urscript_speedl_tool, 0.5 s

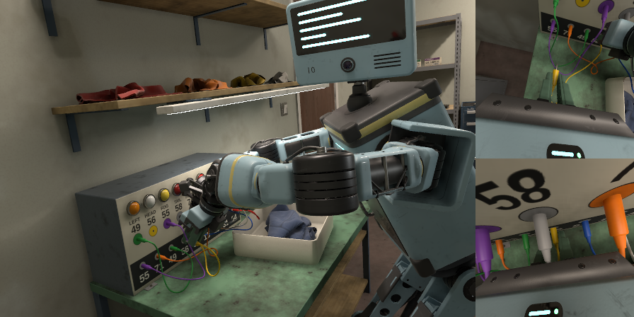R -217 474 1060, -44 85 28, 56 1 83, 16. L -153 379 833, -48 82 32, 56 0 83, 11. Base. Camera 560, -2 20 98, 99 10 0

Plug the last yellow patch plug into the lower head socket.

speedl(in_tool([-0.002, 0.002, -0.001, 0.00, 0.01, 0.00]), a=5) # right
rq_move(193) # right
speedl(in_tool([0.000, 0.000, 0.000, 0.00, 0.00, 0.00]), a=5) # left
rq_move(255) # left
set_base([0.000, 0.000, 0.000])
